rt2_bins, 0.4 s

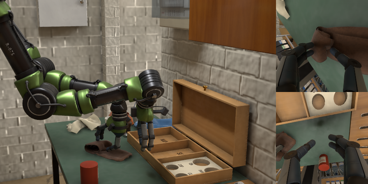R 552 -296 127, 0 0 -100, -9 -100 0, 34, tips 0 -26 145, 12 25 147, -12 25 147. L 484 -30 45, -31 53 -79, 40 -68 -61, 43, tips 0 30 146, 12 -29 146, -12 -29 147. Base. Camera 109 -1396 586, 35 91 -23, 93 -36 0

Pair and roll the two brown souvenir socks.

0 128 128 128 128 128 128 186 128 128 128 128 128 128 128 128 128 131 124 144 82 101 131 169 128 128 128 128 128 128 128 128 128 128 128 128
